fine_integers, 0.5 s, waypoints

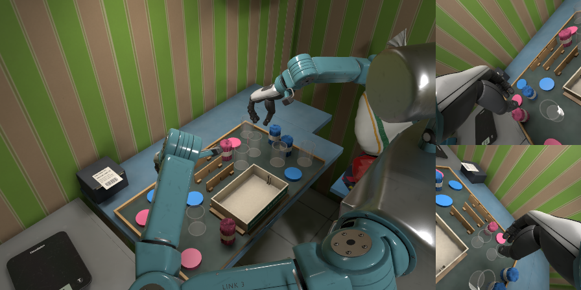R 529 -150 211, 0 0 -100, 98 17 0, 18, tips 15 30 124, 21 63 126, 4 63 125. L 529 219 209, -1 0 -100, -98 18 1, 18, tips 15 -30 125, 21 -63 126, 4 -64 125. Base. Camera 35 558 824, 53 -55 -64, -73 -68 -2
52876,-15029,21120,20174,24070,25,1796,1514,3033,12437,2101,6316,12569,416,6343,12547,52934,21932,20914,20115,-24017,-45,1776,1485,-3045,12454,2098,-6278,12559,425,-6363,12544,0,0,0

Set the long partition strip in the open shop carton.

52734,-15076,17646,20174,24068,28,1843,1520,2991,12468,2106,6338,12574,418,6389,12481,52879,21937,17392,20261,-23988,8,1801,1520,-3002,12447,2102,-6300,12565,427,-6350,12561,-22,-54,1
